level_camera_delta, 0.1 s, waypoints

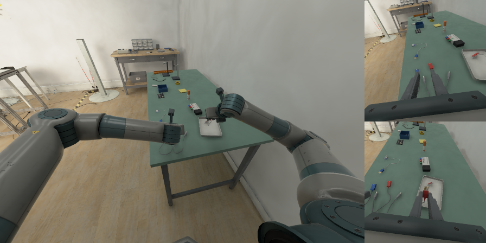R 165 424 557, -7 74 67, 100 0 10, 17. L -75 478 526, -13 61 78, 99 0 17, 36. Camera 584, 0 63 78, 100 0 0

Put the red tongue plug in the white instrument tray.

R540570520484507499483 L501500500501499500500
